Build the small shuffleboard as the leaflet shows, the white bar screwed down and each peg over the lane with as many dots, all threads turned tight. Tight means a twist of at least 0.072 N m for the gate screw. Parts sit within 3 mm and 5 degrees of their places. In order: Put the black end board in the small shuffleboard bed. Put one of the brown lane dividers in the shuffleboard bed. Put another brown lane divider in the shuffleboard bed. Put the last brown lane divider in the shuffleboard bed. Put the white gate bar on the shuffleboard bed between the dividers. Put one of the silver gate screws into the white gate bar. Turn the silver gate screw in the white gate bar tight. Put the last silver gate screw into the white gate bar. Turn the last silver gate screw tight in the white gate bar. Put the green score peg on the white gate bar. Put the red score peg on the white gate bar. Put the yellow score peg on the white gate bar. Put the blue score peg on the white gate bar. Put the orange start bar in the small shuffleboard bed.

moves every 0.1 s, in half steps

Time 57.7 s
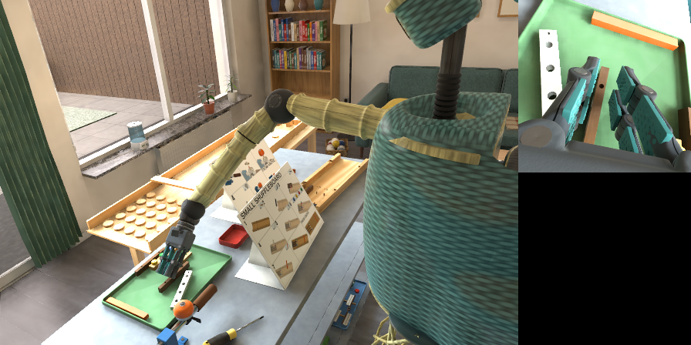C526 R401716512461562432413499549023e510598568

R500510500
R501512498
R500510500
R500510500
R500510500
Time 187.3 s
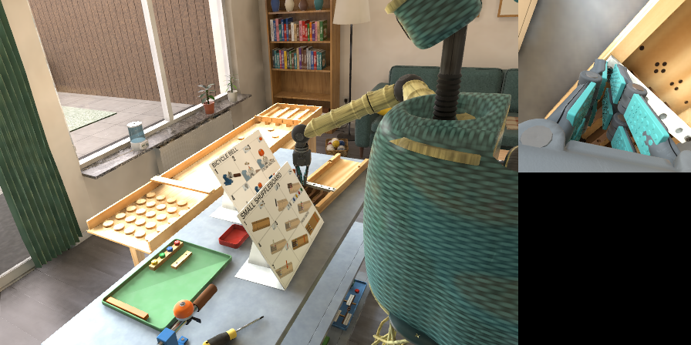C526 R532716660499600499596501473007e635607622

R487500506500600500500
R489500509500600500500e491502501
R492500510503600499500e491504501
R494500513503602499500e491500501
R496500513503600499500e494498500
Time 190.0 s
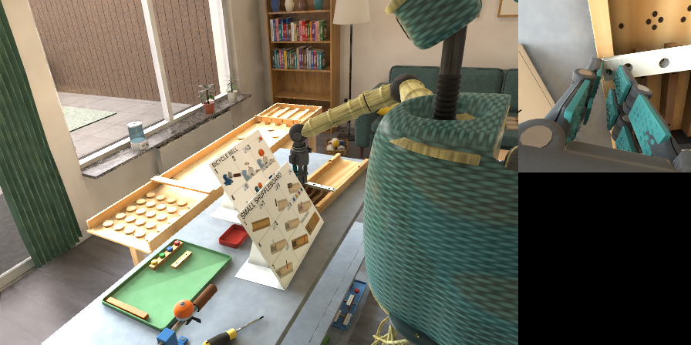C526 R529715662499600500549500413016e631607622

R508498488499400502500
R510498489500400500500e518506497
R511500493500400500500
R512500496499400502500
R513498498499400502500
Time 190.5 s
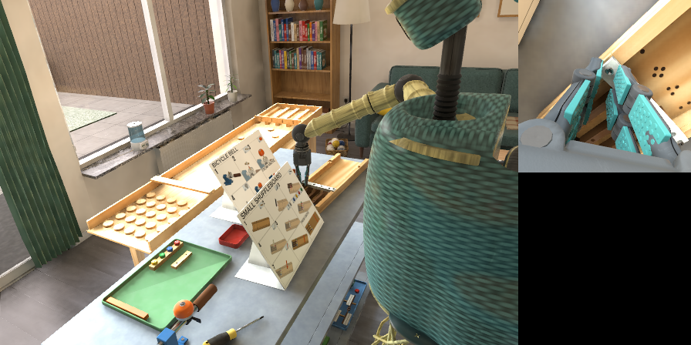C526 R533715660499600499600501499016e635608622

R513498500500402500500
R510500501500404500500
R509500505500404500500
R508498507500402500500e506508500
R508500507498404499500
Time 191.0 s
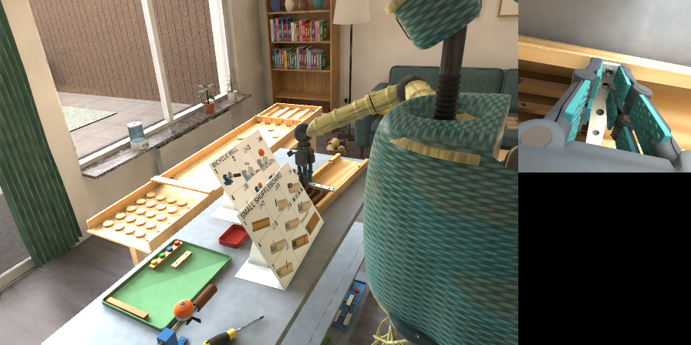C526 R535715661501600499560500580016e637608621

R508500509497406501500
R503500509499404502500
R503500511500404500500
R498500512500404500500
R496500511499402502500
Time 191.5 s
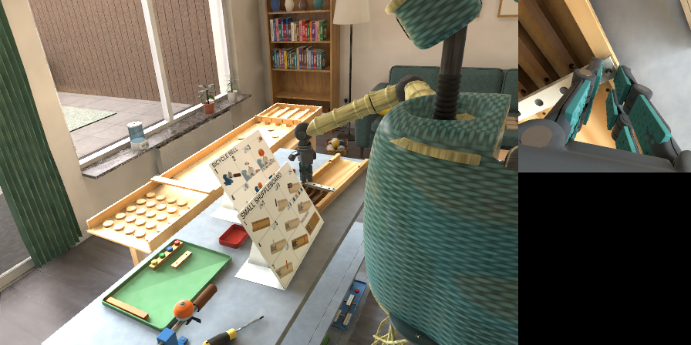C526 R536715665501600499473501596016e636608622

R494500511499400502500
R493500508500400500500e493506502
R489500507500400500500e491508503
R488500504500398500500e491504501
R488500504500398500500e489500503
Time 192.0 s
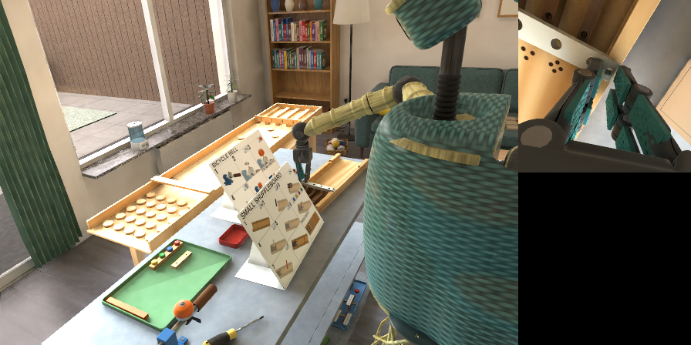C526 R534715667501600500406501533017e634609622

R489500503500400500500e491500503
R488500498500400500500e492502504
R487500496500398500500e493502502
R487500494499400502500e494502500
R490500492499410502483e496500501
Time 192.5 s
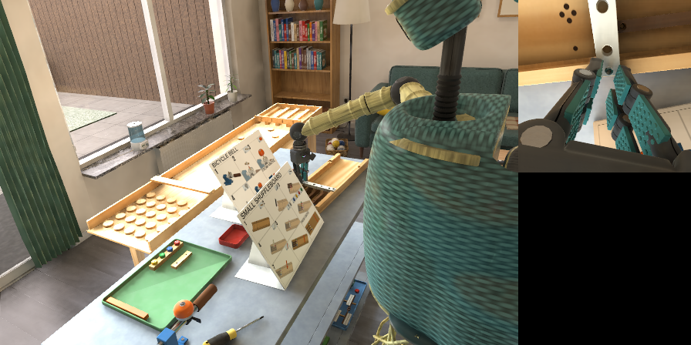C526 R531716667500600501414501449016e632609622

R494500494500446500500e496504499
hold
hold
R500500500500510500500
R505500504500548500500
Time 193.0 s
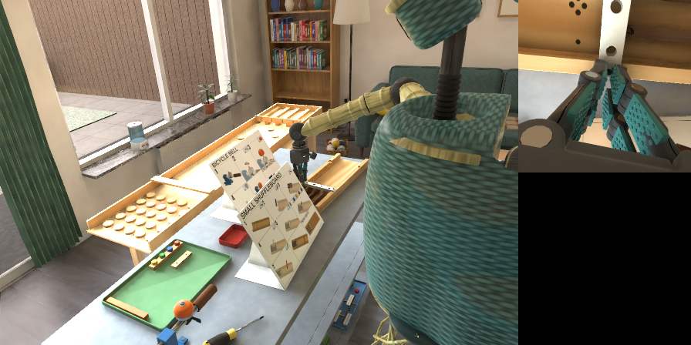C526 R530716666500600501426501432007e631610622

R509500505502584501500
R511500504503598499500
R512500502501600498500
R513500498501600498500
R512500496501600498500e513500500
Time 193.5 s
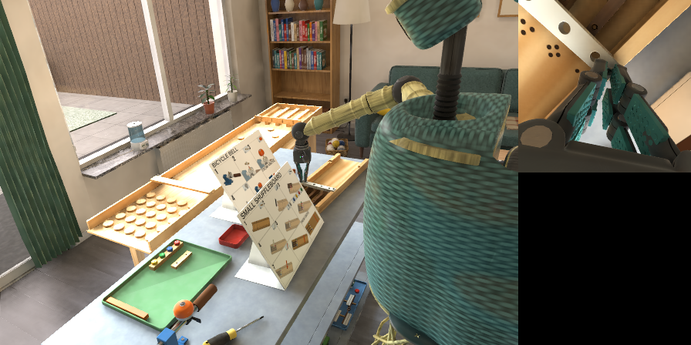C526 R534716667501600501403500525007e633609622

R511500493501600498500e511504497
R510500491501600498500
R508500490501600498500
R506500487501600498500
R504500487500600500500
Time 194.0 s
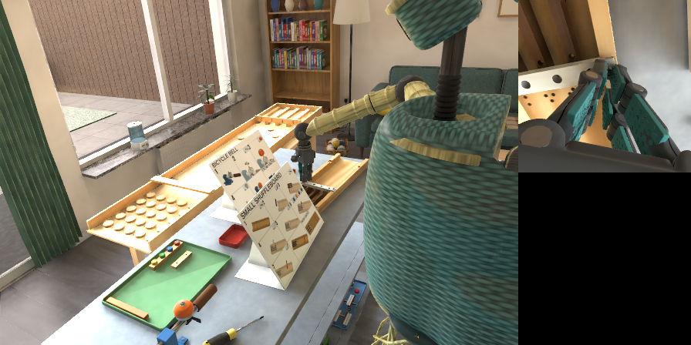C526 R536716665501600500464500593007e636608622

R503500486500598500500
R499500485498596499500e506504500
R496500486498596499500
R494500487500596500500
R492500487500596500500
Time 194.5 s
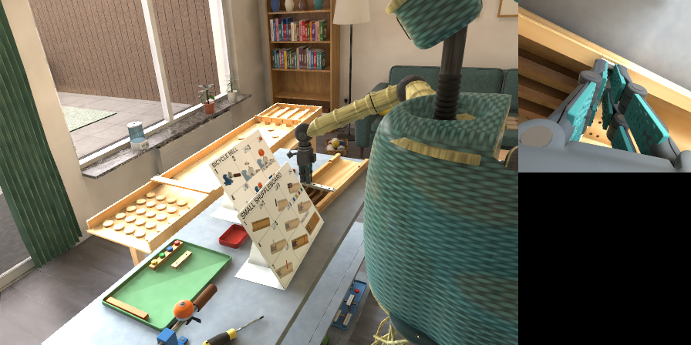C526 R536716662500600499554500584007e637608621

R491500489500596500500
R489500490500596500500
R487500494500596500500e493504502
R487500496500596500500
R486500497500596500500
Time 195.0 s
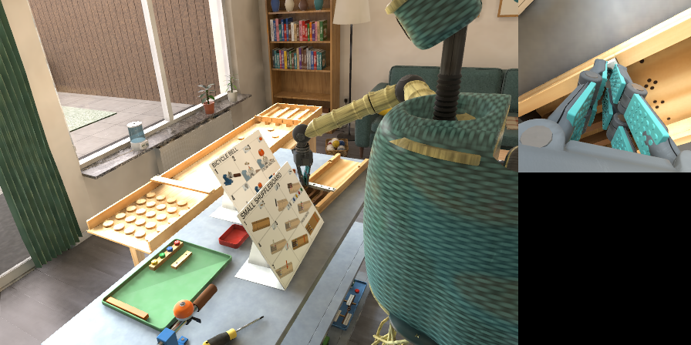C526 R533716660500600499600500508007e636608622

R485500499500598500500
R487500502500600500500
R487500506500602500500
R489500507502600501500e493506502
R490500509503600499500
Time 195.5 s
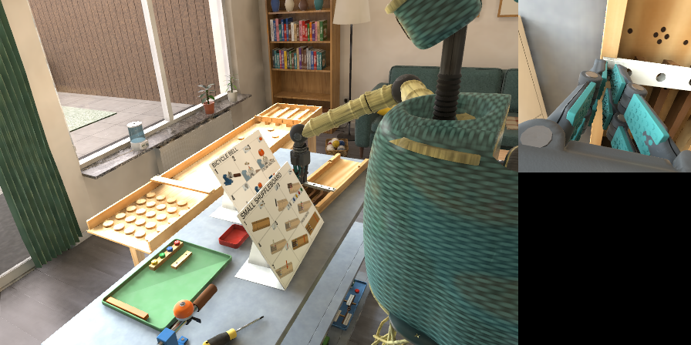C526 R530716661499600500564500423007e632607622

R492500510502600501500
R494500513502600501500
R496500511502590501500
R497500508502554501500
R499498502
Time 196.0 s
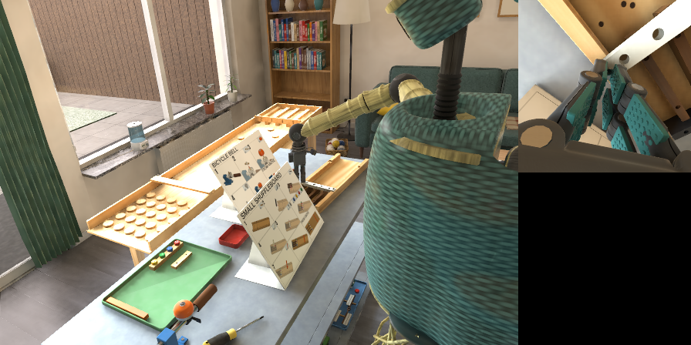C526 R529716664499600500497500400007e630607622

R500498500500502500500
hold
hold
R498498499502498501510
R498498499502498501509
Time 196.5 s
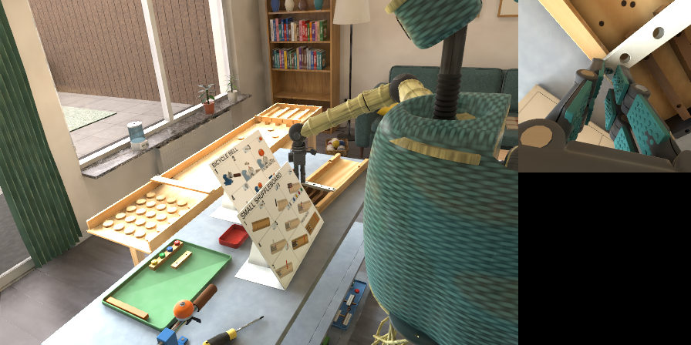C526 R529715664499600501497501400017e630606622

hold
hold
R501500496500490500500
R503500492500454500500
R502498488500418500500
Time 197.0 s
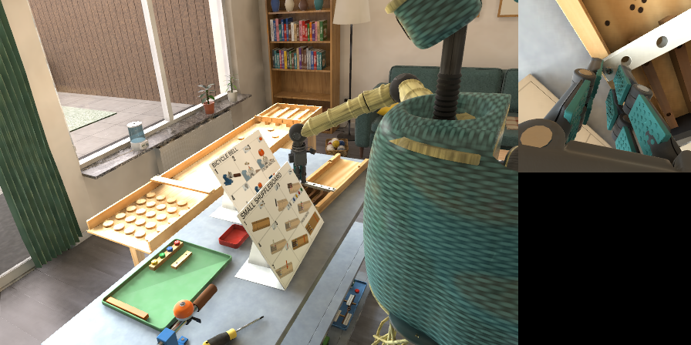C526 R529715663499600501522501402017e631606622

R504498487500402500500e511508499
R506498487500400500500
R508498488500398500500
R510498491499398502500
R511498493499400502500
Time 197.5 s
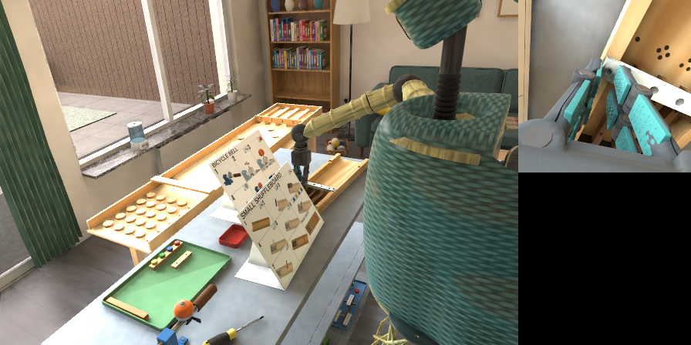C526 R531715660498600499592501462017e634607622

R512498496500400500500
R511500497500400500500
R511500499498402499500e509506499
R512500502498402499500e509508499
R511500504500404500500e509506499
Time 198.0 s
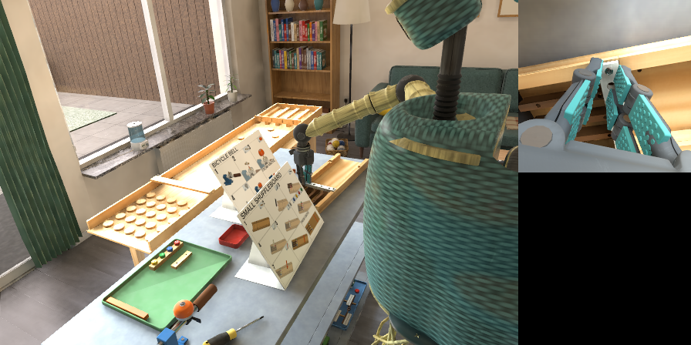C526 R534715660500600498589501545017e636608622

R509500505499404502500
R508500509499404502500
R505500510500404500500
R503500509500406500500
R501500511500404500500
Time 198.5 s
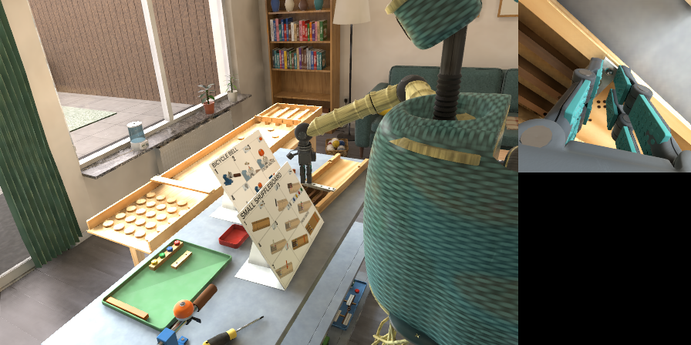C526 R536715663501600499510501599017e637608621

R500500513500402500500
R496500511500402500500
R492500510499400502500e495508503
R490500509499400502500e493510502
R491500508500400500500e491504501
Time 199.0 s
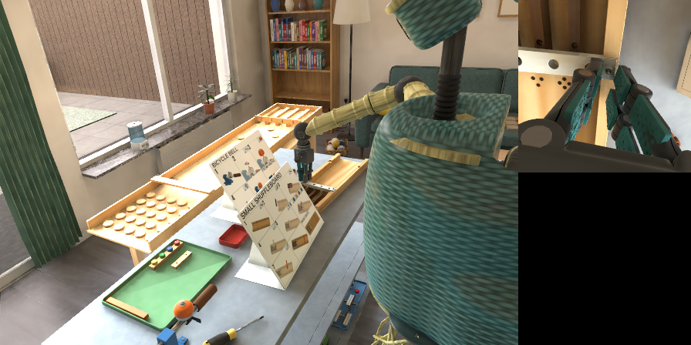C526 R535716667501600500425500566017e636609622

R490500505500398500500e489500503
R488500504500398500500e488500504
R487500502500400500500e489500503
R488500498500400500500e491502503
R489500496500400500500e493502502
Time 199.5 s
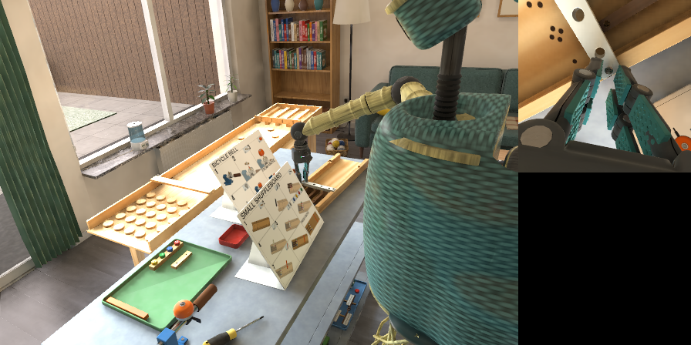C526 R532716667501600501403501476017e632609622

R487500494500400500500e495502503
R488500492500408500483e495502503
R494500494500446500500e498500499
Re500500500
hold
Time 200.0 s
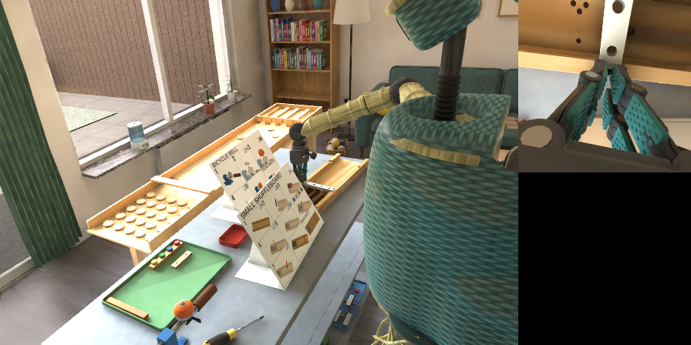C526 R530716666500600501428501430007e631610622

R502500501500510500500
R506500502500546500500
R509500505502584501500
R511500504503598499500
R512500502501600498500
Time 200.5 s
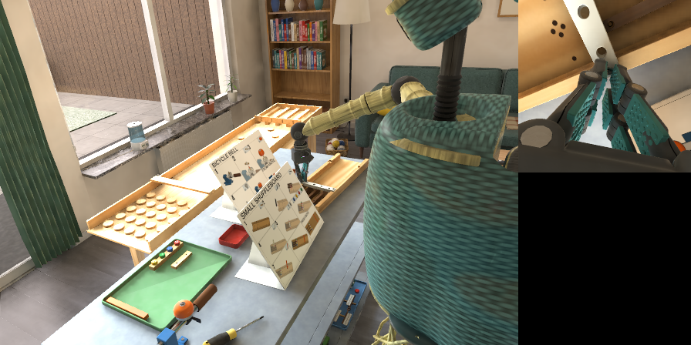C526 R532716667500600501401500486007e632609622

R513500498501600498500e511502499
R514498496501602498500e515502499
R513498494501602498500e511500499
R511500491501600498500e509500499
R508500490501600498500
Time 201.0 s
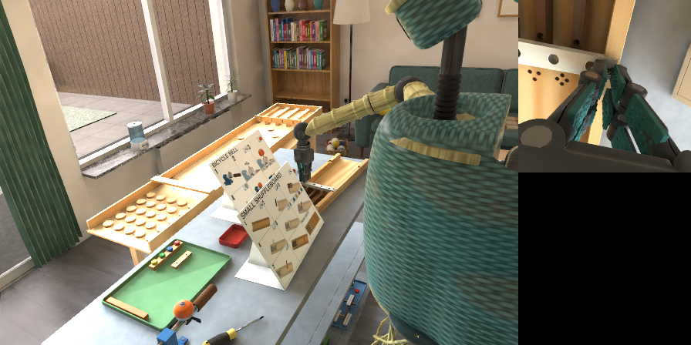C526 R535716666501600500425500567007e635609622

R506500487501600498500
R504500487500598500500
R503500486500598500500
R501500485498596499500
R496500486498598499500e502504501
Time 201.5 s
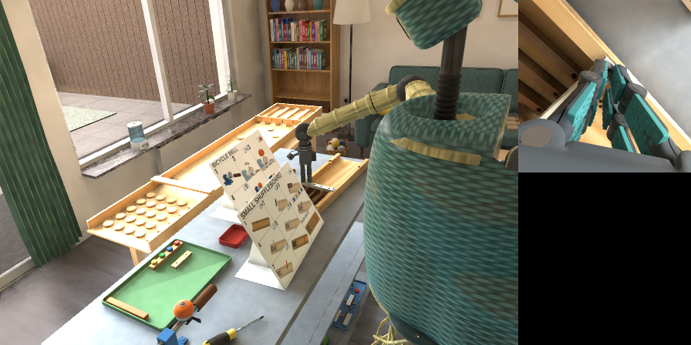C526 R536716663501600499519501598007e637608621

R494500487500596500500
R493500489500596500500
R491500490500596500500
R490500492500596500500
R487500494500596500500
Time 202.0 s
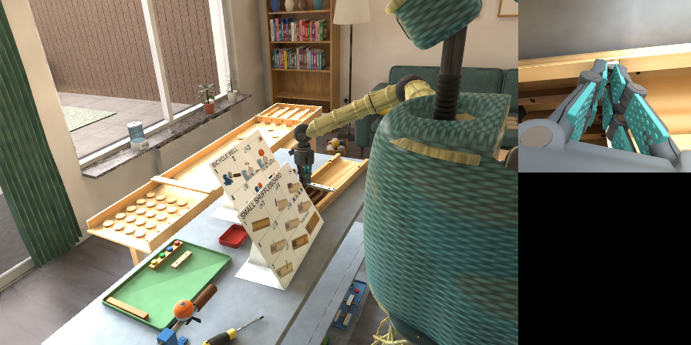C526 R534716660500600499590501544007e637608622

R487500496500596500500e493504502
R486500497500596500500
R485500499500600500500
R486500504500602500500
R487500506502600501500
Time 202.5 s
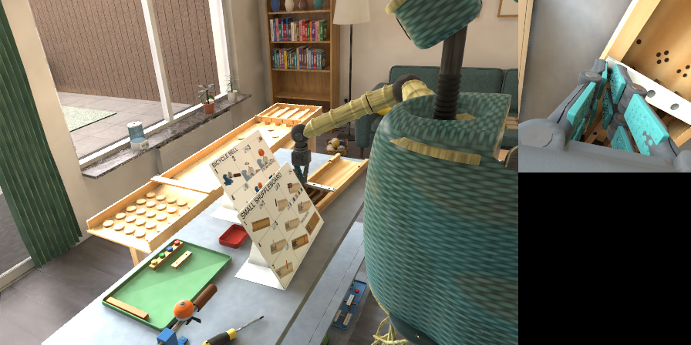C526 R531716660499600499588500453007e634607622

R489500507502600501500
R490500509502602501500e491500501
R492500510501600498500e491506501
R494500511501600498500
R496500511502592501500
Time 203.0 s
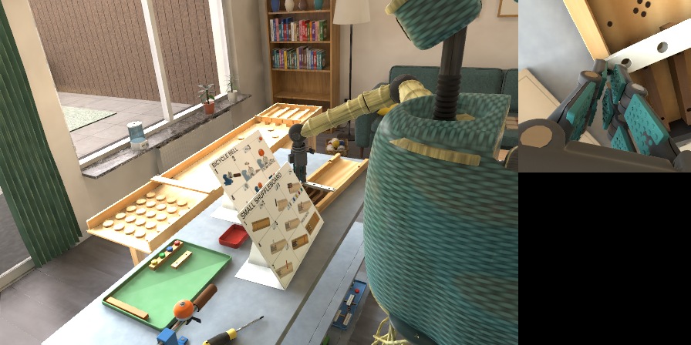C526 R529716663499600500513500401008e631607622

R497498508502554501500
hold
hold
R498498499500500500500
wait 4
R499498497500500500500
hold
hold
